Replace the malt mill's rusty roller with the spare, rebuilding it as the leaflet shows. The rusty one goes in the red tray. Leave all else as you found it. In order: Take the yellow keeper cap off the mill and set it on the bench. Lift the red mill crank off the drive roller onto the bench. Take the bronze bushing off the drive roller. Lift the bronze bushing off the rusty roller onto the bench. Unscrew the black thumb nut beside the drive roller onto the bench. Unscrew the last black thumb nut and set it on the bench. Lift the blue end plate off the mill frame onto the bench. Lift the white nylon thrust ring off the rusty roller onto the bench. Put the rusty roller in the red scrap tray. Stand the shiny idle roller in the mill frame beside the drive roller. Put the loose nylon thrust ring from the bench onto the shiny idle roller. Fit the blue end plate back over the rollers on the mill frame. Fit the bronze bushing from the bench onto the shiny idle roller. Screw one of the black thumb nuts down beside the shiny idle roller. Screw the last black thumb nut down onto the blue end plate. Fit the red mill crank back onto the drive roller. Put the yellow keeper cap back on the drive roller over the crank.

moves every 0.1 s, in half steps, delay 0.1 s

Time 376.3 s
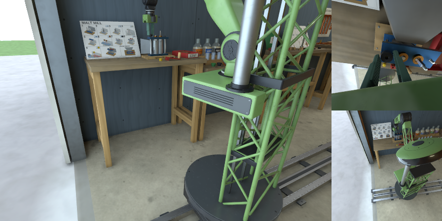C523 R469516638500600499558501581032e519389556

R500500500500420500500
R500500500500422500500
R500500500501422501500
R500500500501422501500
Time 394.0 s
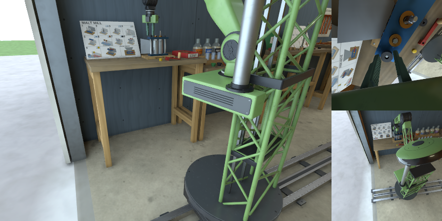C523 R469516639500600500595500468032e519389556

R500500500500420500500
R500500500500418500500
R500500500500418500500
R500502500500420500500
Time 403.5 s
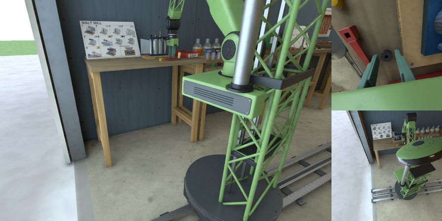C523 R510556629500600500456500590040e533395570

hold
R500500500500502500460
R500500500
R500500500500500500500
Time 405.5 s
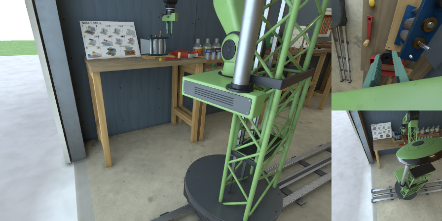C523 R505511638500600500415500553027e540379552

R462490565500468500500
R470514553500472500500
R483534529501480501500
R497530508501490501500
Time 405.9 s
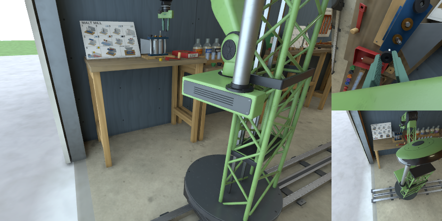C523 R497509651501600499405501531027e535386559

hold
R500502500
hold
hold
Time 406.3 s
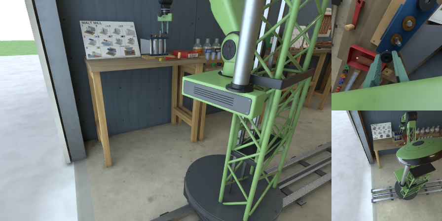C523 R497512652500600500404500527027e535388561

R500506500500498500500
R500510500500494500500
R500510500500488500500
R499506499500482500500
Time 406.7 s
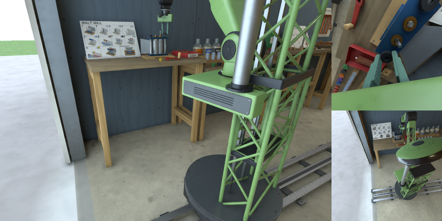C523 R497514652500600500403500523027e534388562

R500506500500480500500
R500508500500480500500
R500508500500486500500
R500510500501492499500
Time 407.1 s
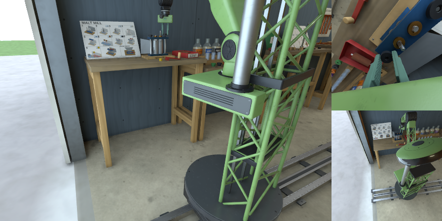C523 R497515652500600500400500509027e534389562

hold
hold
R500504500500534500500
R500504500500568500500
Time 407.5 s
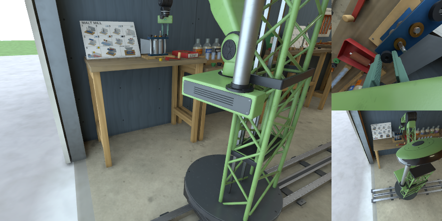C523 R497516652500600500401500510027e534389563

R500504500500580500500
R500504500500580500500
R500504500500580500500
R500502500500580500500
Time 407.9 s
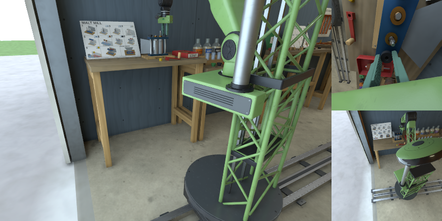C523 R497516652500600500423500564027e534389563

R500502500500580500500
R500502500500582500500
R500502500500580500500
R500502500500580500500
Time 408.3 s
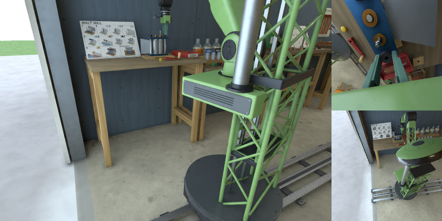C523 R497516652501600500474500597027e534389563

R500502500500580500500
R500502500500580500500
R500502500500580500500
R500502500500580500500
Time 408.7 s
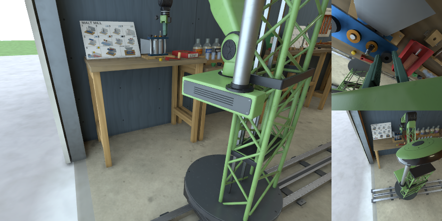C523 R497516652501600500535500594027e534389563

R500502500500580500500
R500502500500580500500
R500502500500578500500
R500502500500578500500
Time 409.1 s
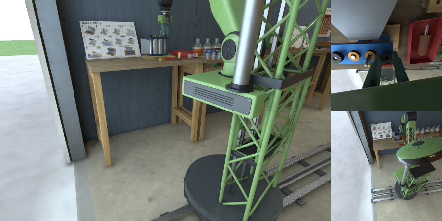C523 R497516652500600500582500557027e534389563

R500502500500580500500
R500502500500580500500
R500502500500580500500
R500502500500580500500
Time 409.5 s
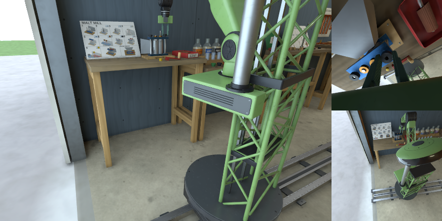C523 R497516652500600499600500500027e534389563

R500502500500580500500
R500502500500580500500
R500502500500580500500
R500502500500578500500
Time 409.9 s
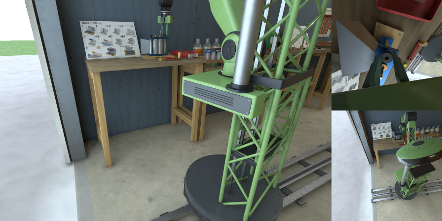C523 R497516652500600500582500442027e534389563

R500502500500578500500
R500502500500580500500
R500502500500580500500
R500502500500580500500
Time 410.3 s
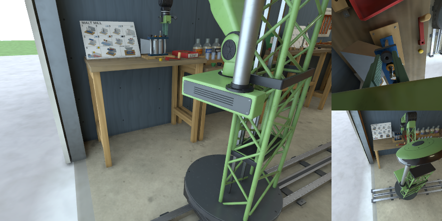C523 R497516652500600500534500406027e534389563

R500502500500580500500
R500500500500578500500
R500500500500578500500
R500500500500580500500
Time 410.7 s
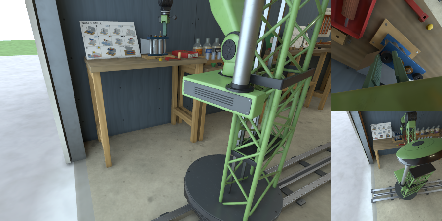C523 R497516652500600500474500403027e534389563

R500500500500580500500
R500500500500578500500
R500500500500558500500
hold
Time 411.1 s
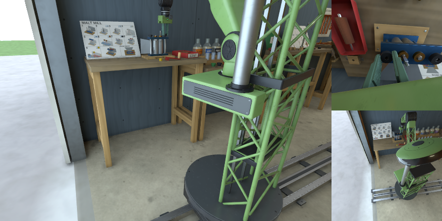C523 R497516652500600500425500434027e534389563

R500500500500504500500
hold
R500500500500500500510
R500500500500500500505
hold
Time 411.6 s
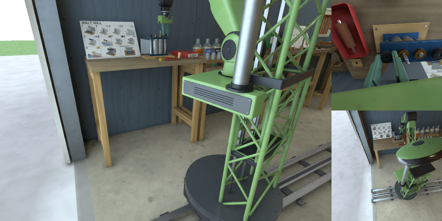C523 R497516652500600500421500438027e534389563

hold
hold
R500500500500480500500
R500498500500448500500
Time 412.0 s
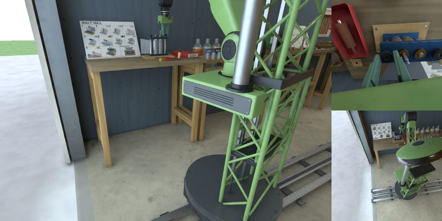C523 R497516652500600500423500437032e534389563

R500498500500426500500
R500498500500420500500
R500500500500422500500
R500500500500422500500
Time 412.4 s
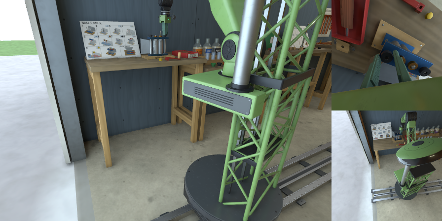C523 R497516652500600500467500406032e534389563

R500500500500422500500
R500500500500422500500
R500500500500422500500
R500500500500420500500
